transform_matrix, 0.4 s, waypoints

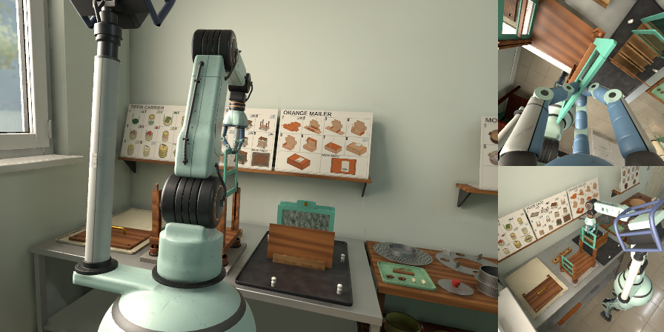R 450 61 433, -2 5 -100, 2 -100 -5, 0, tips 0 -11 146, 4 4 145, -5 4 145. Base. Camera -627 -283 533, 96 25 -14, 26 -97 5
matrix: 1.000 0.022 -0.017 0.450 0.023 -0.998 0.052 0.061 -0.016 -0.052 -0.999 0.433; gripper: 0.000; thumb: 0.000 -0.011 0.146; index: 0.004 0.004 0.145; middle: -0.005 0.004 0.145
base: 0.000 0.000 0.000

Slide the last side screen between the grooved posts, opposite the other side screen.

matrix: 1.000 0.022 -0.016 0.450 0.023 -0.998 0.052 0.061 -0.015 -0.052 -0.999 0.311; gripper: 0.018; thumb: 0.000 0.010 0.134; index: -0.018 -0.011 0.126; middle: 0.017 -0.010 0.126
